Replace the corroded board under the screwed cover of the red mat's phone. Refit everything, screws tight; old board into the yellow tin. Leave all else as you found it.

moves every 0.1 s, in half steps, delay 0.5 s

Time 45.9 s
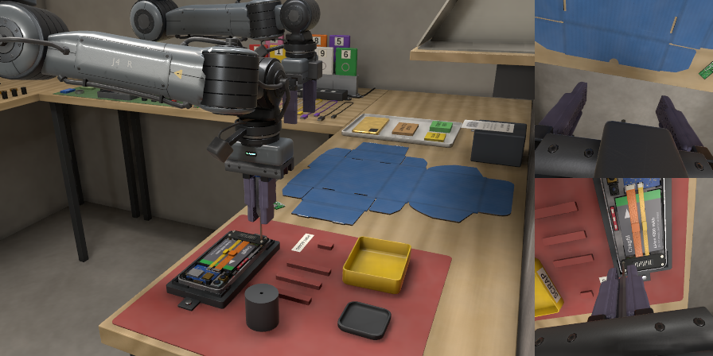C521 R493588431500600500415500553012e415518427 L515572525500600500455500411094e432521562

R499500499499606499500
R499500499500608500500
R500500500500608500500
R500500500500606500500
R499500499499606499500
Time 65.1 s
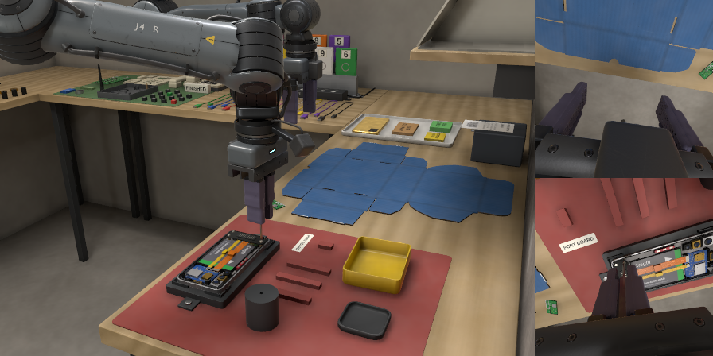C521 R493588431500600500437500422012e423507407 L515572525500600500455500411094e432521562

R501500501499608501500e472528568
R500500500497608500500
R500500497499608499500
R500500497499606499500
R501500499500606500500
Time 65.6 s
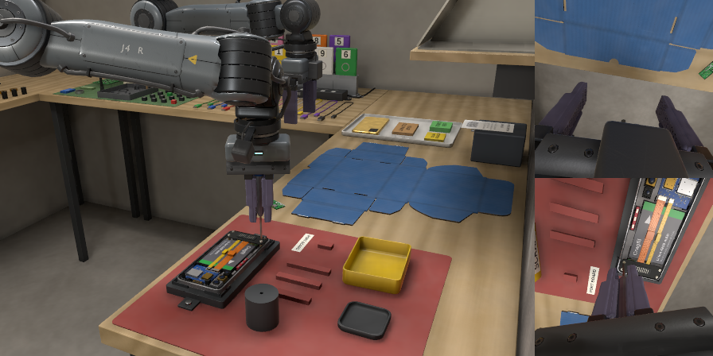C521 R493588431500600500400500503012e418514419 L515572525500600500455500411094e432520562

R501498499499606499500
R500498500499606499500
R499500499500606500500
R501500499500608500500
R500500500497606500500
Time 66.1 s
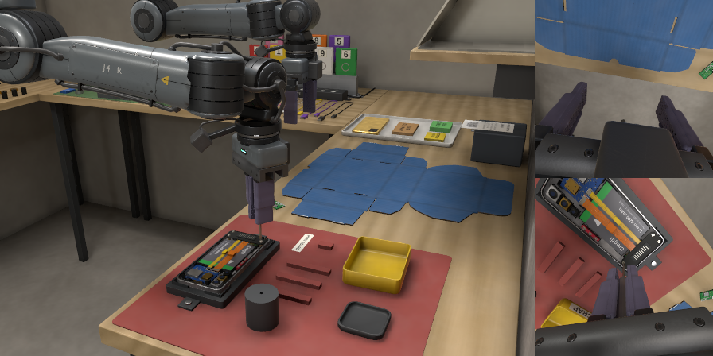C521 R493588431500600500462500592012e411520434 L515572525500600500455500411094e432520562

R499500499497606500500
R499500499499608499500
R500500500499608499500
R499500501500606500500
R497500500500606500500
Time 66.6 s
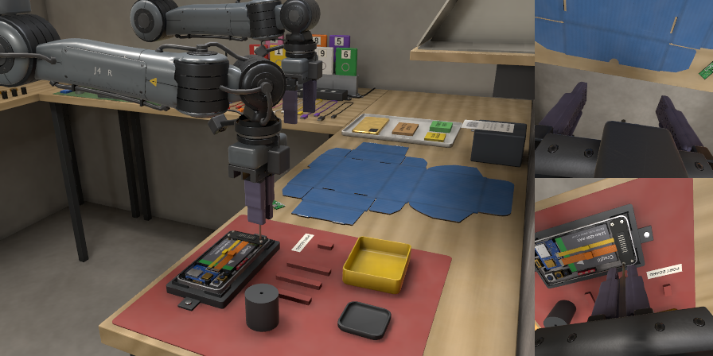C521 R493588431500600501560500580012e406521440 L515572525500600500455500411094e432520562

R499500499499606499500
R500500500497606500500
R499500501500606500500e507500504
R500500500500608500500
R497500500500608500500
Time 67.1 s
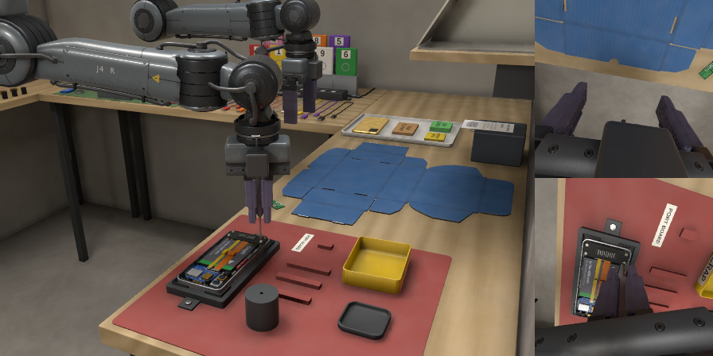C521 R493588431500600500600500499012e404522443 L515572525500600500455500411094e432520562

R500498503500604500500
R501500501499586501500
R503500500499564501500
R500500500499534501500
hold
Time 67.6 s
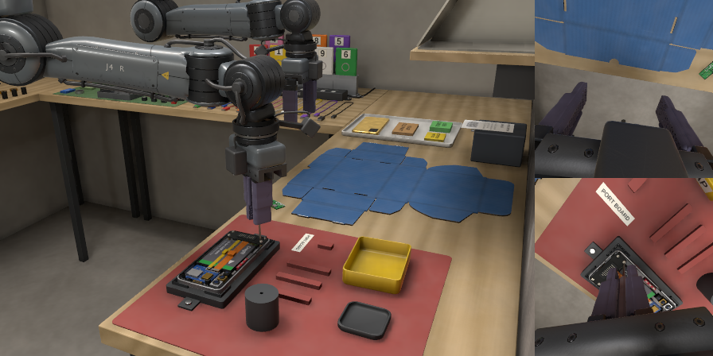C521 R492588431500600500541500409012e406521446 L515572525500600500455500411094e432521562

R499500499
hold
hold
hold
hold
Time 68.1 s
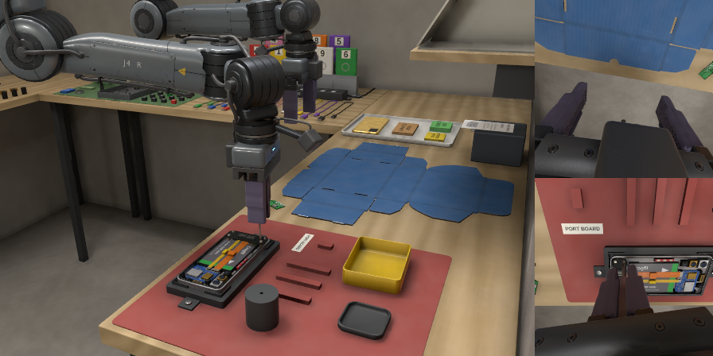C521 R492588431500600500473500404012e410521448 L515572525500600500455500411094e432521562

R503502500
R503504500
R503504500
R500506500
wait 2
R500502500501474499500
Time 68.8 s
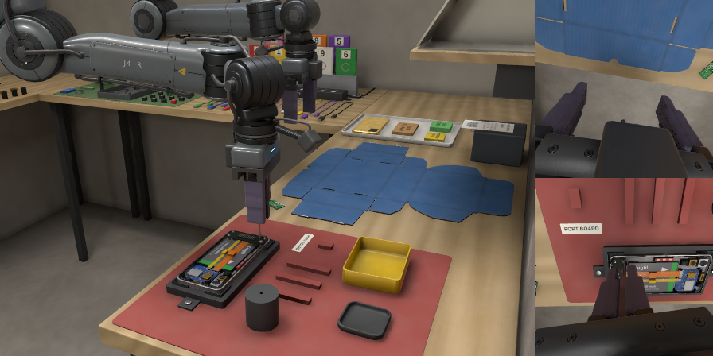C521 R492588431499600500472500404012e410521448 L515572525500600500455500411094e432521562

R500504500501444499500
R499504499500418500500
R499504499500398500500
R499504499500388500500
R499504499500386500500
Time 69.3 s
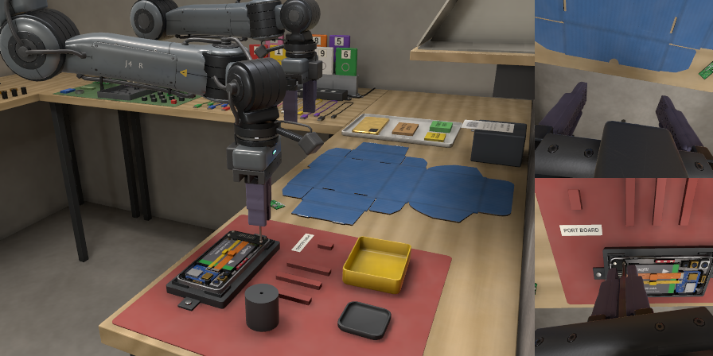C521 R493589431499600500472500404012e411520449 L515572525500600500455500411094e432521562

R499504499500386500500
R499504499500388500500
R499504499500388500500
R500504500500386500500
R500504500500386500500
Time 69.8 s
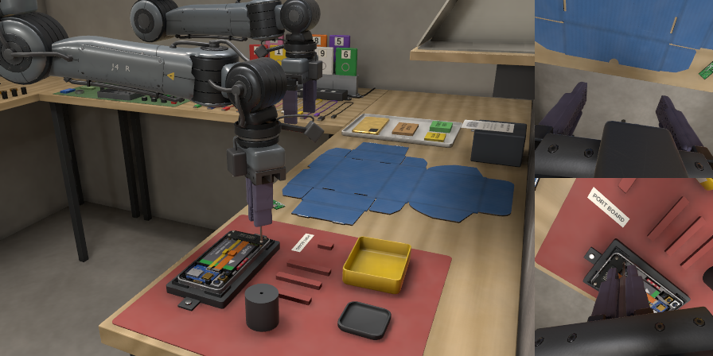C521 R493589431500600500549500413012e406521446 L515572525500600500455500411094e432521562

R500504500500388500500
R500504500500386500500e508498477
R500504500500386500500
R500504500500388500500
R500504500500388500500
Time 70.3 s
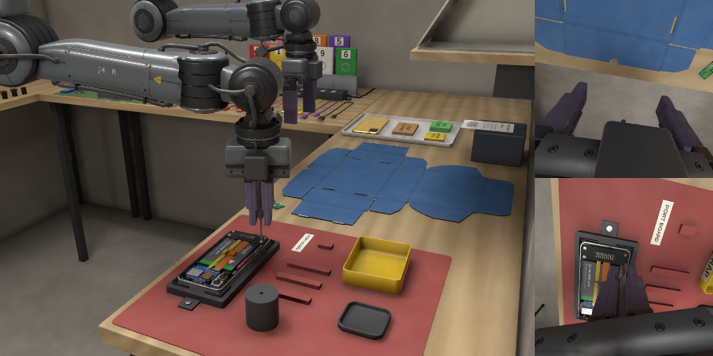C521 R493589431500600500600500502012e404522443 L515572525500600500455500411094e432521562

R500504500500386500500
R499504501500386500500
R499504501499386499500
R499504501499386499500e528486449
R499504501500386500500
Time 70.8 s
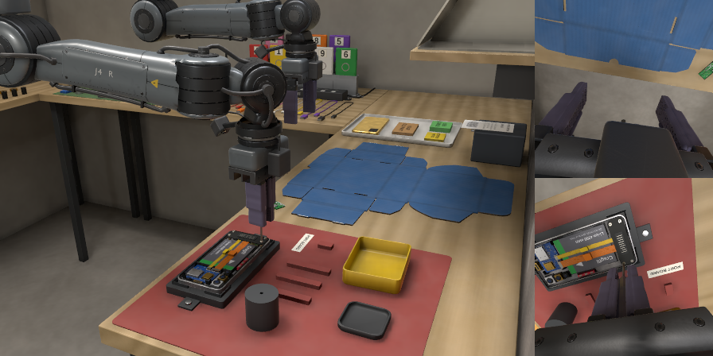C521 R493589431500600500546500589012e407521439 L515572525500600500455500411094e432521562

R499504501500388500500
R499504501500388500500
R499504501500386500500
R499504501500386500500
R497504500500386500500
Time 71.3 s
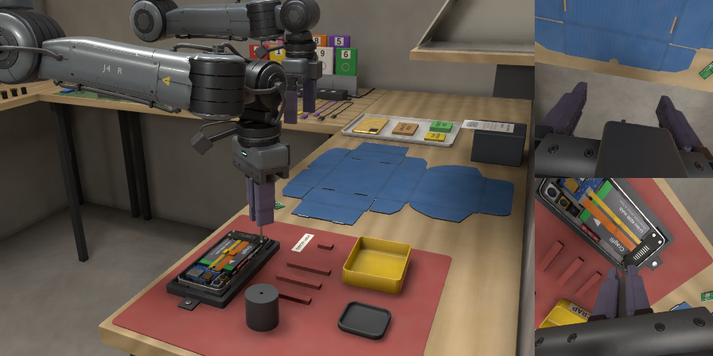C521 R493589431500600500443500582012e413519430 L515572525500600500455500411094e432521562

R497504500500386500500e513476462
R497504500500388500500
R497504500500388500500
R497504500500390500500
R499504499500408500500
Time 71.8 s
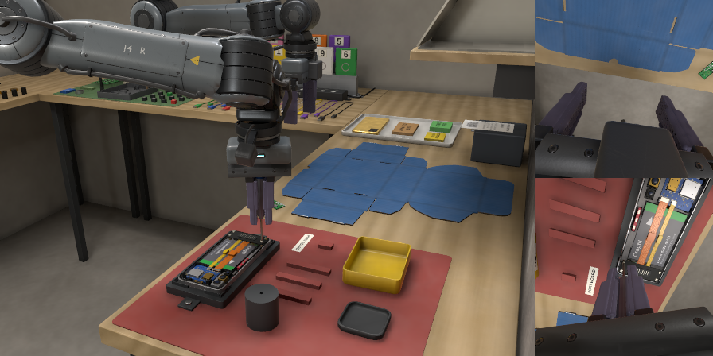C521 R493589431500600500400500499012e420512414 L515572525500600500455500411094e432521562

R499504499500432500500
R497504500500462500500
hold
hold
R497498500500506500500
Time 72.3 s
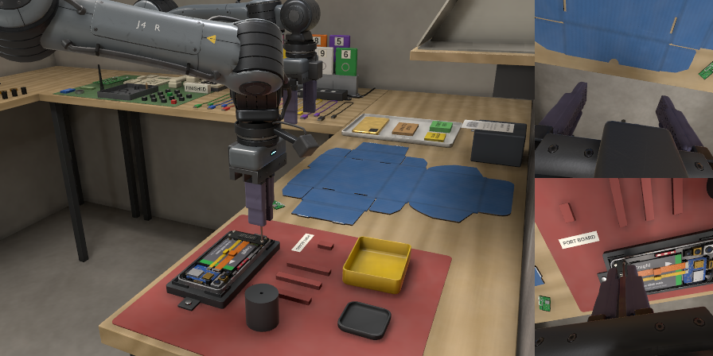C521 R493589431500600500453500412012e425505405 L515572525500600500455500411094e432520562

R499496501500516500500
R500494500500532500500e493512510
R501496501500550500500
R501498501500572500500
R501500501500590500500
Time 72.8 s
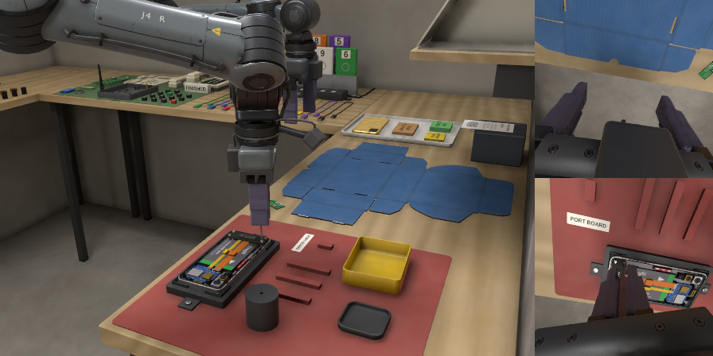C521 R493589431500600500493500400012e426503402 L515572525500600500455500411094e432520562

R501500501500596500500
R501500501500598500500e485522533
R501502501500600500500
R500502503500596500500
R500500500500580500500
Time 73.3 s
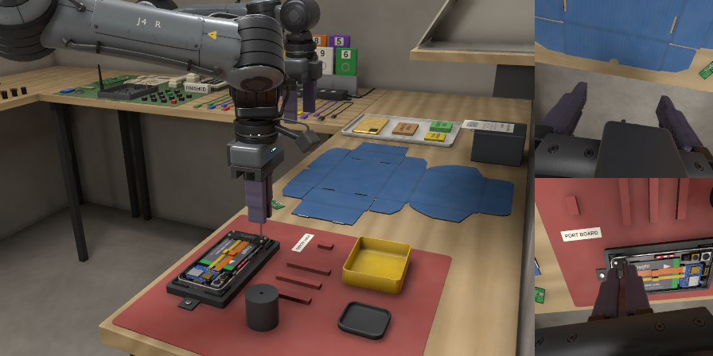C521 R493588431500600500455500411012e425506405 L515572525500600500455500411094e432521562

R501500499500558500500
R501500499499532501500
hold
hold
hold
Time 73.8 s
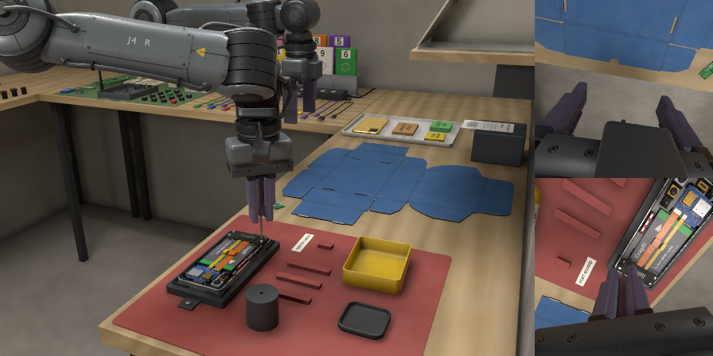C521 R493588432500600500401500484012e421511413 L515572525500600500455500411094e432521562

hold
hold
hold
hold
R499502499
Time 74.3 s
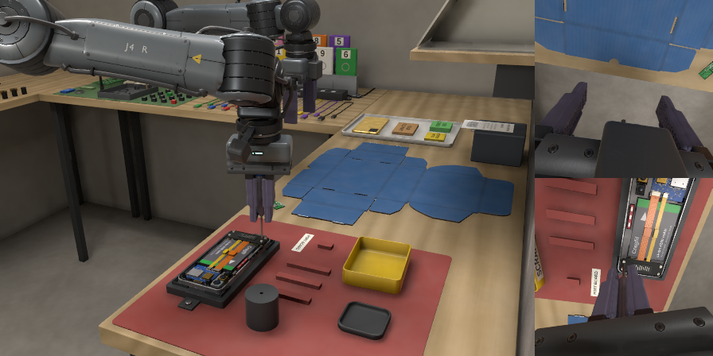C521 R493588432499600500401499512012e420513417 L515572525500600500455500411094e432521562

R499506499
R499506499
R500504500500500497500
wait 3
R500502500500480500500
R500504500500454500500
R500504500500432500500e513488479
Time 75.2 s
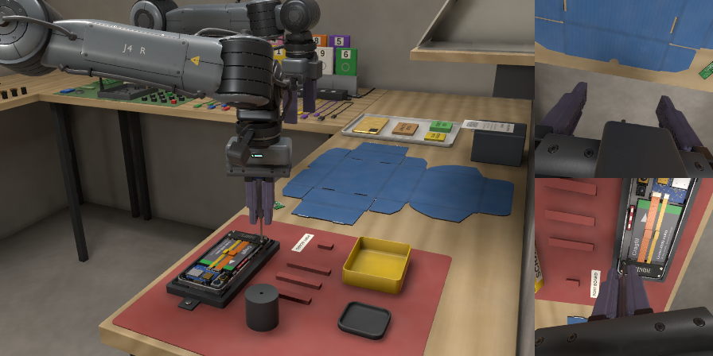C521 R493589431500600500401500511012e419513416 L515572525500600500455500411094e432521562

R499504501500416500500
R499504501500408500500
R499504501500410500500
R499504501500424500500
R499504501500442500500
